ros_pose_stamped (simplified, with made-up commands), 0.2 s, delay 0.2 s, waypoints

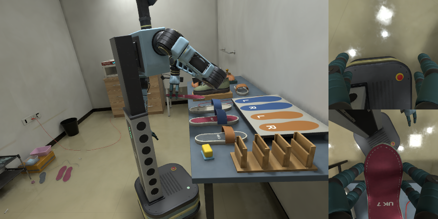R 164 -10 936, -15 8 -99, 50 87 -1, 59, tips 19 -37 131, 19 38 131, -19 38 131, -19 -38 131. L 14 275 496, 16 24 -96, 99 -7 14, 112, tips 19 66 131, 19 -66 131, -19 -66 131, -19 66 131. Base. Camera -301 -1016 1281, 33 87 -37, 91 -40 -14
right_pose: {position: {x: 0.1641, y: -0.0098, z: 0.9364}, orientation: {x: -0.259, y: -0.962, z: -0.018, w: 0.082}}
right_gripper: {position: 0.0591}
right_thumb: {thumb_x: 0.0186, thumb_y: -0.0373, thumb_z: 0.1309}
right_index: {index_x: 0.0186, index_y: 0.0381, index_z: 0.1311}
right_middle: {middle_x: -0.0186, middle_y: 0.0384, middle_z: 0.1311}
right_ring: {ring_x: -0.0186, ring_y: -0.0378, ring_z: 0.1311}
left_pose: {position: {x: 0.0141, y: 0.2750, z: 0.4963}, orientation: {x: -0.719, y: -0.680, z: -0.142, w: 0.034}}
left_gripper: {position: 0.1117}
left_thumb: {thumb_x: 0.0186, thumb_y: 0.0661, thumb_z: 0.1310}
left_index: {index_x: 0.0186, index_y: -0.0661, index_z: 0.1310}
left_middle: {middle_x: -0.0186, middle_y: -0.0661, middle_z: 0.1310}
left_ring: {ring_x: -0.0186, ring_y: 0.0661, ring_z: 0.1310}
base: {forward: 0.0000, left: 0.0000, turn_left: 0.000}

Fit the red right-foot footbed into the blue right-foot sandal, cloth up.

right_pose: {position: {x: 0.1694, y: -0.0141, z: 0.9266}, orientation: {x: -0.261, y: -0.961, z: -0.019, w: 0.084}}
right_gripper: {position: 0.0448}
right_thumb: {thumb_x: 0.0185, thumb_y: -0.0216, thumb_z: 0.1283}
right_index: {index_x: 0.0186, index_y: 0.0124, index_z: 0.1262}
right_middle: {middle_x: -0.0186, middle_y: 0.0126, middle_z: 0.1262}
right_ring: {ring_x: -0.0186, ring_y: -0.0116, ring_z: 0.1260}
left_pose: {position: {x: 0.0141, y: 0.2750, z: 0.4965}, orientation: {x: -0.719, y: -0.681, z: -0.138, w: 0.031}}
base: {forward: 0.0001, left: 0.0001, turn_left: 0.000}
